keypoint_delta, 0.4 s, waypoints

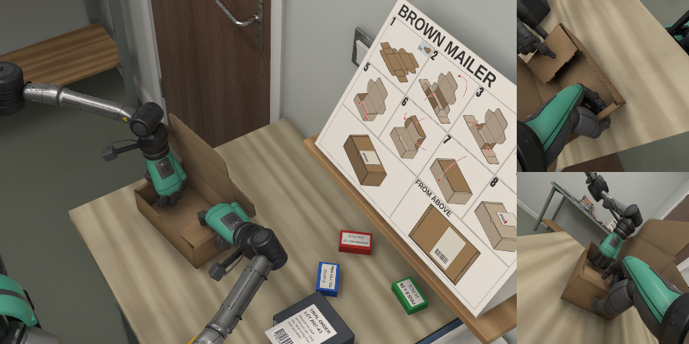R -107 1220 918, -26 90 35, -55 -44 71, 28, tips 15 17 124, 15 77 125, 6 44 74, -10 40 66, -21 39 59. L -241 1263 1064, -25 91 33, -56 -42 71, 8, tips 16 -36 123, 20 -59 124, 4 -59 125, -12 -58 121, -27 -59 109. Base. Camera 2083, 0 74 67, 100 1 0

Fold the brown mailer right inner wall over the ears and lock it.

R511504493489495512497498500t500507500i501500500m500500500r500500500l499500500 L502508498500501497490495509t501487496i500504499m501503499r500500499l500500500 B500500500
